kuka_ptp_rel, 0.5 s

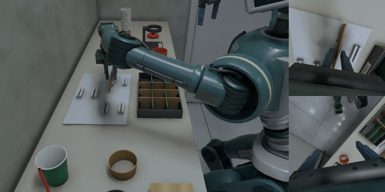R joints 146 48 -114 109 -51 97 -124, 360 -210 251, 0 0 -100, 0 100 0, 110. L joints 102 21 -112 62 -71 80 -13, 590 165 34, 0 0 -100, -76 -65 0, 24. Torso joints 262. Base. Camera -107 754 573, 53 -62 -58, -76 -66 1

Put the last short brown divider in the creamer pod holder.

L: PTP_REL {A1 -0.02, A2 0.07, A3 -0.02, A4 0.07, A5 -0.05, A6 -0.10, A7 0.01}
L: GRIP(0.0)
